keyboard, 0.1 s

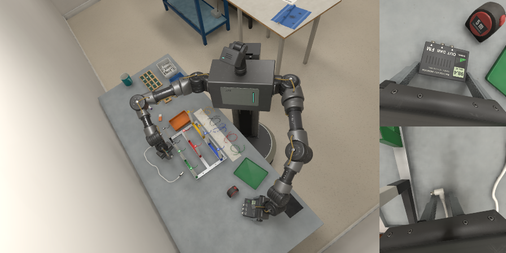R -483 1513 652, 0 100 0, -69 0 -72, 30. L 55 1508 268, -49 86 13, 25 0 97, 110. Base. Camera 2327, -19 85 49, 98 21 0

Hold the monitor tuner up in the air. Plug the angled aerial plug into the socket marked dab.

-
